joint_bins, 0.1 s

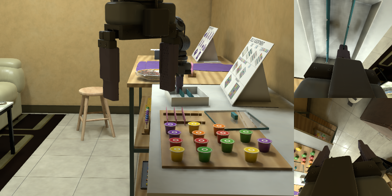R joints 82 25 -107 64 -69 2 131, 578 -214 278, 0 0 -100, 0 -100 0, 94. L joints -50 4 57 73 -50 -29 -44, -156 529 45, 1 0 -100, -53 -85 0, 1. Torso joints 680. Base. Camera 1000 -517 389, -78 58 -24, 60 80 1

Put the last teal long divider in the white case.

128 128 128 128 128 128 128 255 130 129 126 123 131 129 126 0 128 128 128 128
